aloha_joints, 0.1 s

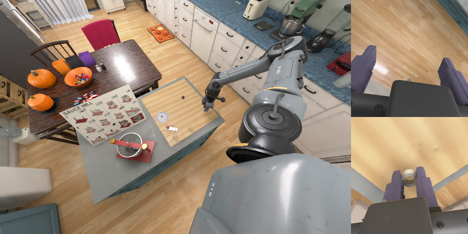R joints 72 100 -121 104 -41 -7 60, 193 -580 965, 0 0 -100, 49 -87 0, 22. L joints -17 127 24 123 -72 30 141, 386 370 1331, 0 0 -100, 0 -100 0, 94. Torso joints 710. Base. Head -63 63. Camera 189 -56 1743, 21 -40 -89, -89 -45 0
[-0.299, 2.214, 0.421, 2.142, -1.248, 0.530, 2.466, 1.00, 1.250, 1.739, -2.113, 1.807, -0.714, -0.128, 1.051, 0.23, 0.710, 0.000, 0.000, 0.000, -1.101, 1.101]

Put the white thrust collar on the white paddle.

[-0.299, 2.214, 0.421, 2.142, -1.248, 0.530, 2.466, 1.00, 1.266, 1.698, -2.052, 1.912, -0.806, -0.202, 1.176, 0.00, 0.710, 0.000, 0.000, 0.000, -1.099, 1.100]
